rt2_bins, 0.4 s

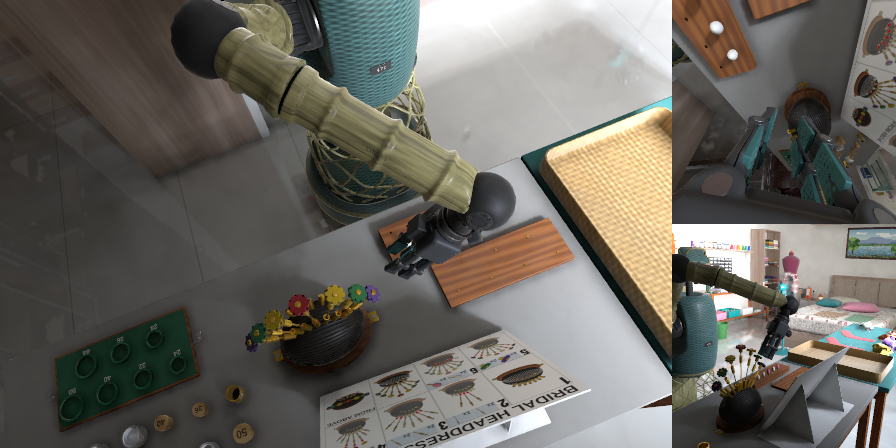R 768 -194 201, -13 -52 -85, 86 -49 16, 30. Base. Camera 1040 -317 1001, -44 4 -90, 35 93 -13

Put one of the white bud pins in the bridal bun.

0 114 141 116 151 111 79 187 128 128 128
